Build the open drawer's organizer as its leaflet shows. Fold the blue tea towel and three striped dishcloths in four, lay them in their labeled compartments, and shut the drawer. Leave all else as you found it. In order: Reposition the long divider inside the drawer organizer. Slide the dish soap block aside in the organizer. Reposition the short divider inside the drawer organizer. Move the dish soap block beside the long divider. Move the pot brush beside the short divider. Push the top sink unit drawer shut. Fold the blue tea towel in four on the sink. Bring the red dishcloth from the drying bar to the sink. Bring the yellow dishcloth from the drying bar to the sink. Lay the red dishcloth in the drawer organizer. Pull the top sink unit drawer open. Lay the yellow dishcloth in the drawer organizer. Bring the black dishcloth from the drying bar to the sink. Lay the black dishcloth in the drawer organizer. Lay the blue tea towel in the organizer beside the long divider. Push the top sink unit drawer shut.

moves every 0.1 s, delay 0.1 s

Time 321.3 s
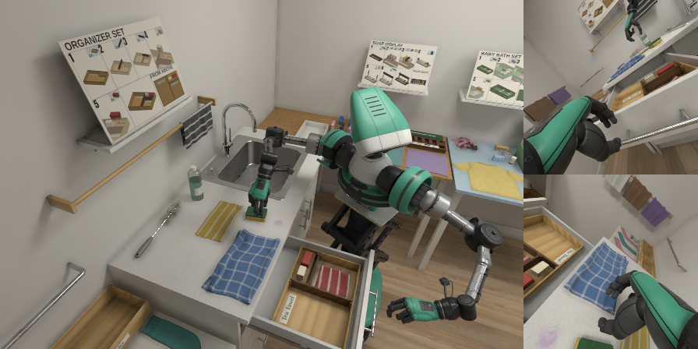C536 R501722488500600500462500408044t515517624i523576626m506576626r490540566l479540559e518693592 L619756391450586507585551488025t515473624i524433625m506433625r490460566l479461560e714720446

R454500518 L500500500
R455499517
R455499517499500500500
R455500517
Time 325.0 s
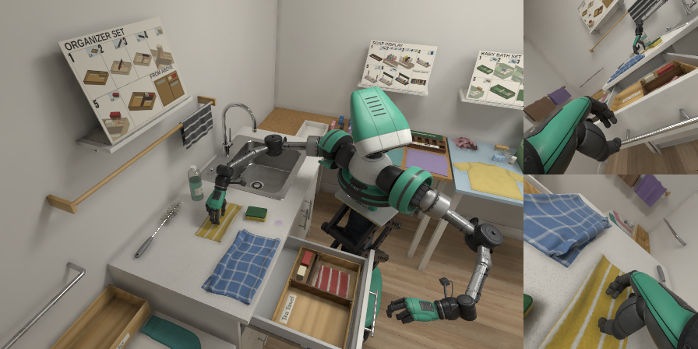C536 R454751504500600500462500408044t515517624i523576626m506576626r490540566l479540559e518703588 L619757391450586507586550488025t515473624i524433625m506433625r490460566l479461560e714720446

R500504501m500501500
R500505501i500501499
hold
hold
hold
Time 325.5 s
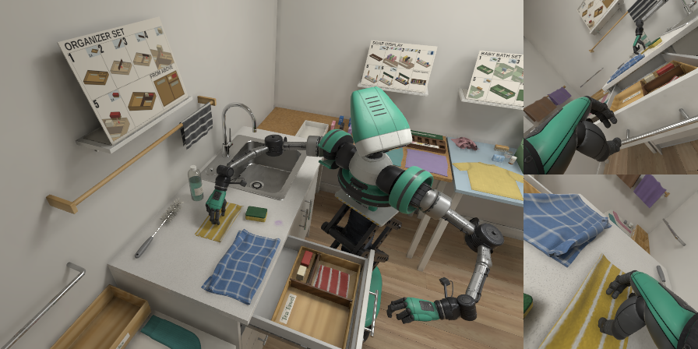C536 R454751503499600499462499408044t515517624i523576625m506576625r490540566l479540559e518703588 L619757391450586507585551488025t515473624i524433625m506433625r490460566l479461560e714720446

Rt500502500i500498500m500499500
Rt500506499m500498499
Rt501513498i500495500m500494499r500500497l500500498
Rt501518497i500493499m500492498
Rt501515497i499493499m500493499r500500497l500500497
R500504501i499494499m500494499r500500497
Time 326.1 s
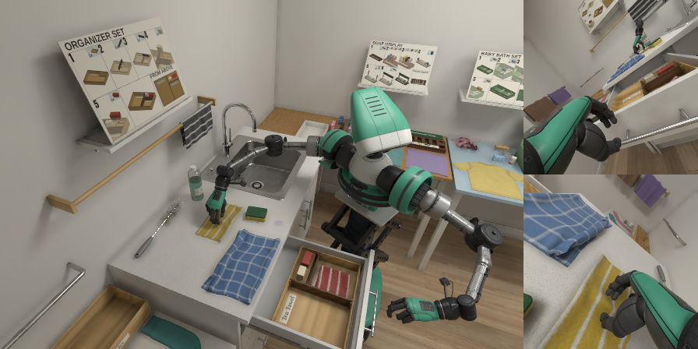C536 R454752503499600499462499408028t516529623i523572625m506571624r490540563l479540558e518703588 L619757391450586507585551488025t515473624i524433625m506433625r490460566l479461560e714720446

R500504501t500502500i500496500m500497500l501501498
Rt500499501r500500497l501501498
Rt500496502m500500501l500501498
R500505501t500496502i500500501r500501497l500500498
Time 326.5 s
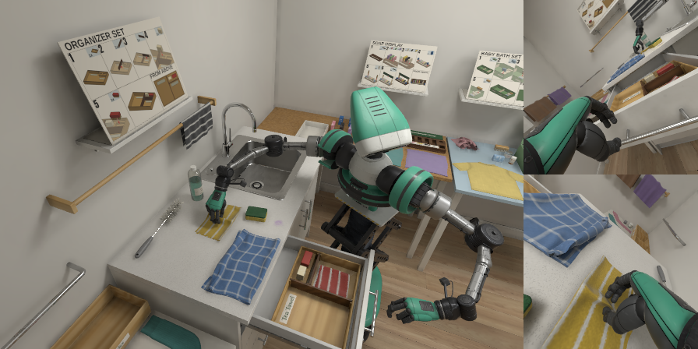C536 R454752503499600499462499408015t516536621i523566624m506565623r490540560l479540555e518703588 L619757391450586507585551488025t515473624i524433625m506433625r490460566l479461560e714720446

Rt500496501r500501499
R501505502t499495501m500501501r500500501l501500500
Rt499494502i501501501m500501502r500499508l500498507
Rt500498501i501502501m500501501
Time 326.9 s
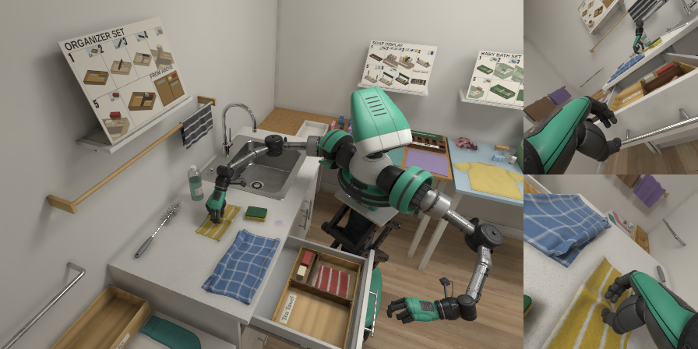C536 R454752503499600499462498408019t516532623i523566624m506565624r491541559l479541553e518703588 L619757391450586507585551488025t515473624i524433625m506433625r490460566l479461560e714720446

Rt500504500i500499500m500499500r499500503l500500503
Rt500506499i500498500m500497499r500500497l501500497
R500505501t500507498i500497499r500500497l501500497
Rt501510497i500494499m500495499r500500497l501500497
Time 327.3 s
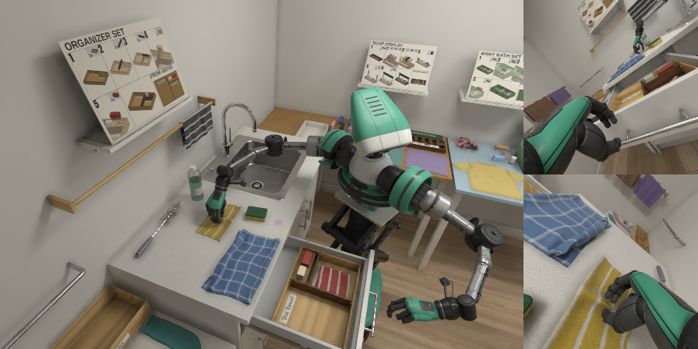C536 R454752503499600499461499408016t515534623i523566625m506564624r490540564l479539558e518703588 L619757391450586507585551488025t515473624i524433625m506433625r490460566l479461560e714720446

Rt501509497m500495499r500500497l500500498
Rt501508498i499495499l500500498
Rt501507498i499495499m499496499r500500497l500501498
Rt500507498m499495498l500501498
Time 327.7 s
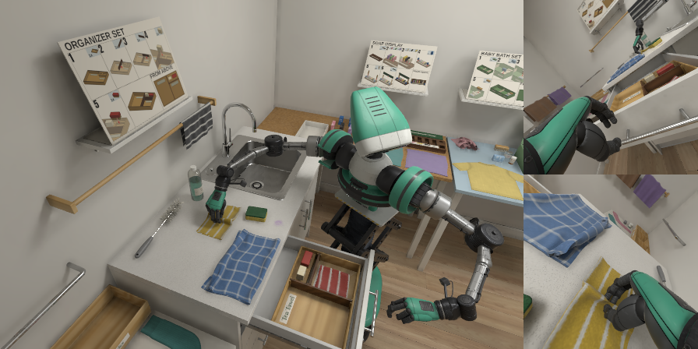C536 R454752503499600499462499408005t516541621i523562624m507561624r491540560l479539555e518703588 L619757391450586507585551488025t515473624i524433625m506433625r490460566l479461560e714720446

R500505501i500496499r500501498l500501498
Rt500506498i500496499
Rm500495499r499501499l500501499
Rt500506498r499501499l500501499
Rt500507498
Ri499496499m500495498r500502499l500501499
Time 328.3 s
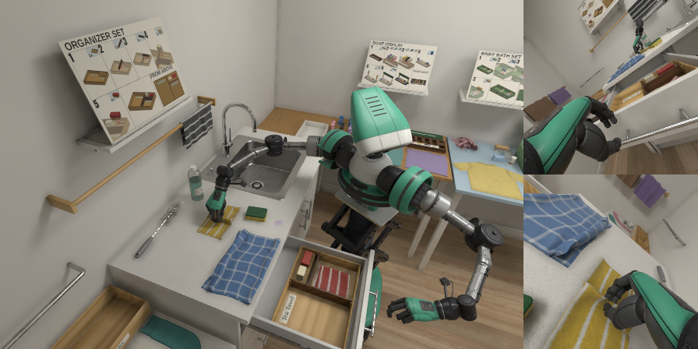C536 R454752503499600499462499408002t517543621i523560624m506559624r490541557l478541552e518703588 L619757391450586507585551488025t515473624i524433625m506433625r490460566l479461560e714720446

hold
Rt499507497i500495499m500495498
Ri500495499
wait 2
R500504502m500495498
R500502502
R500499501t499508497
R500496501
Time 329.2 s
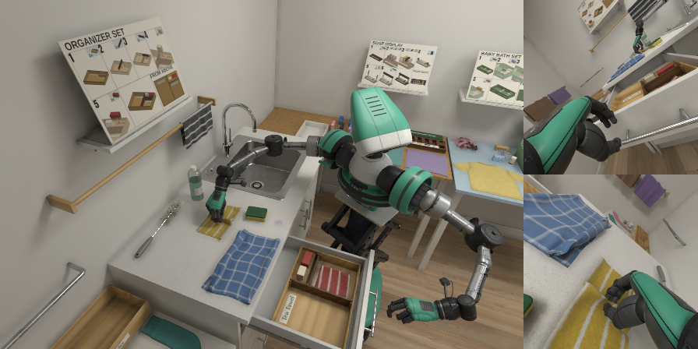C536 R454752503499600499462499408001t517543621i523559624m506559624r490543556l478542551e518703588 L619757391450586507585551488025t515473624i524433625m506433625r490460566l479461560e714720446

R500491500501500499500
R500487500i499495498m499495498
R501483500
R500481500501500500500
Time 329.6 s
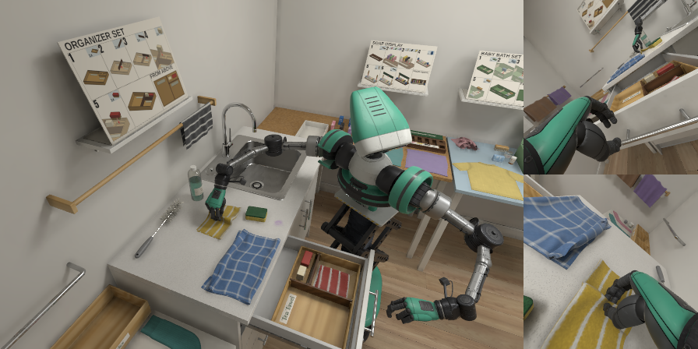C536 R454748503500600500462500408001t517543621i523559624m506558623r490543556l478542551e518702588 L619757391450586507586550488025t515473624i524433625m506433625r490460566l479461560e714720446

R501479500
R501478500
R501475500
R502475500
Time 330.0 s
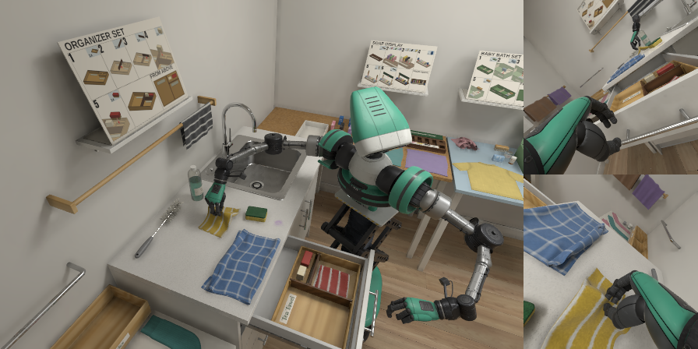C536 R454740504500600501461501408000t517543621i523559624m506558623r490543556l478542551e517700588 L619757391450586507586550488025t515473624i524433625m506433625r490460566l479461560e714720446

R502474499
R502474499t500508497
R502474498
R504476497
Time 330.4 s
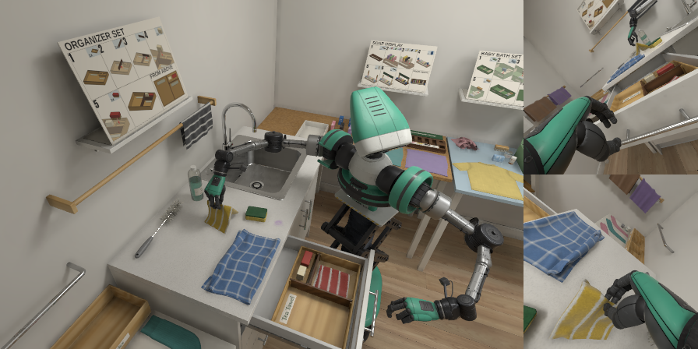C536 R455729503500600501461501408000t517543621i523559624m506558623r490543556l478542551e517696587 L619757391450586507586551488025t515473624i524433625m506433625r490460566l479461560e714720446

R507476496
R510477494e500489498
R514478491
R517480488
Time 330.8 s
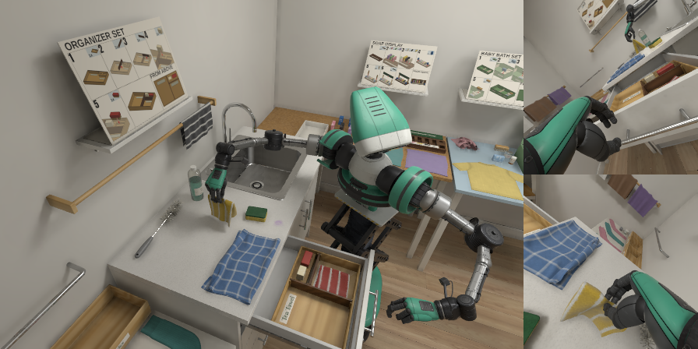C536 R457719501500600501461501408000t517543621i523559624m506558623r490543556l478542551e517693585 L619757391450586507586550488025t515473624i524433625m506433625r490460566l479461560e714720446

R519482485
R521485483
R524489481499499500500
R526492479498499500500
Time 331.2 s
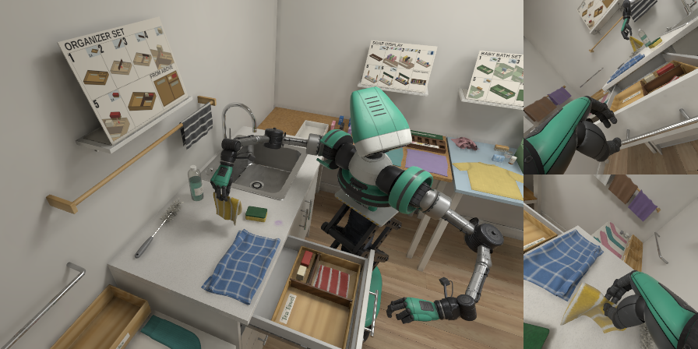C536 R465712495500600501461501408000t517543621i523559624m506558623r490543556l478542551e516690583 L619757391450586507586550488025t515473624i524433625m506433625r490460566l479461560e714720446

R528496477497500501500
R530499475497500501500e500498498
R531502474497500501500
R531502473497500501500
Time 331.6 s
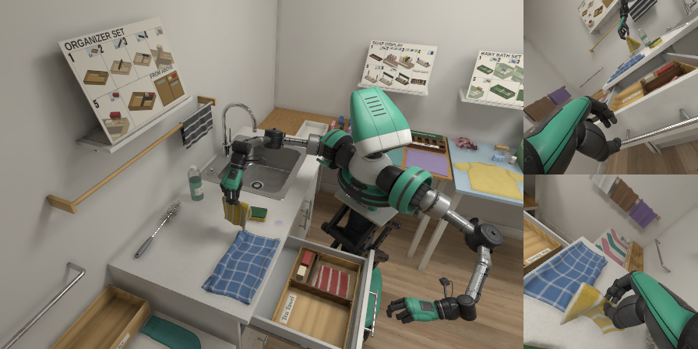C536 R476710485499600497462497408000t517543621i523559624m506558623r490543556l478542551e516689582 L619757391450586507586550488025t515473624i524433625m506433625r490460566l479461560e714720446

R531502472496500501500
R531502472496500502500
R531502473496500502500
R532502473496500501500
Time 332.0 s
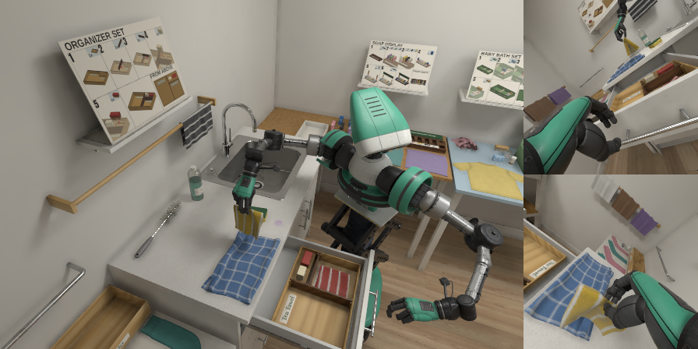C536 R489711473497600492462491408000t517543621i523559624m506558623r490543556l478542551e516690578 L619757391450586507586550488025t515473624i524433625m506433625r490460566l479461560e714720446

R532502473497500501500e500497484
R531502472497500502500e501494483
R531502473496500502500e501497481
R531502473496500501500e501500480
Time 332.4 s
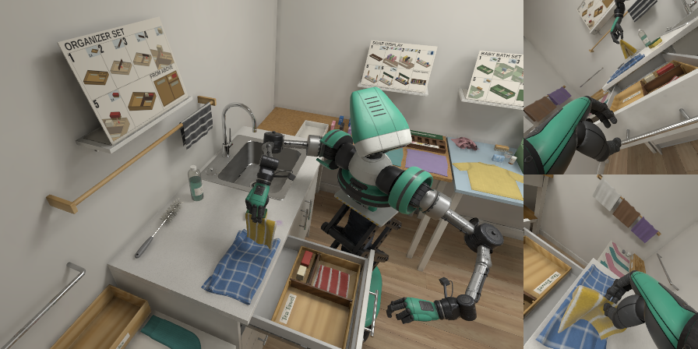C536 R502711461495599487462486408000t517543621i523559624m506558623r490543556l478542551e516689571 L619757391450586507586550488025t515473624i524433625m506433625r490460566l479461560e714720446

R531503473496501501500e502500478
R531502473496500502500
R532502473496500502500
R531504473496500502500
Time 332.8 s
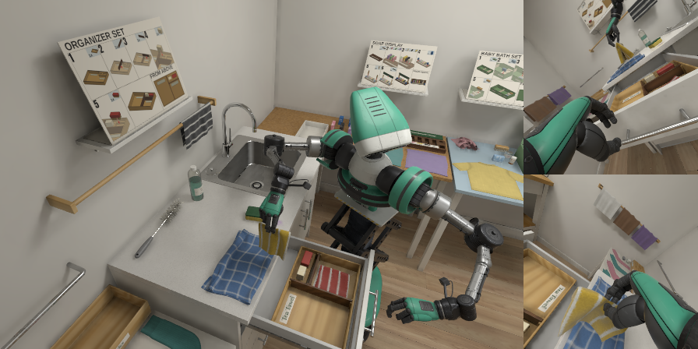C536 R516712447492598481463479409000t517543621i523559624m506558624r490543556l478542551e517689560 L619757391450586507586550488025t515473624i524433625m506433625r490460566l479461560e714720446

R530506473496500502500
R528510473495500502500
R527514474495500502500e507504477
R525514476495500502500e507504479
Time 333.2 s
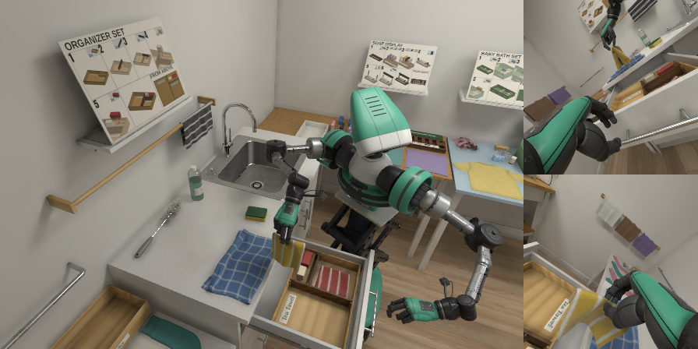C536 R527715437490597476463474411000t517543621i523559624m506558624r490543556l478542551e518690551 L619757391450586507586550488025t515473624i524433625m506433625r490460566l479461560e714720446

R516509485496500502500
hold
R501500500
hold
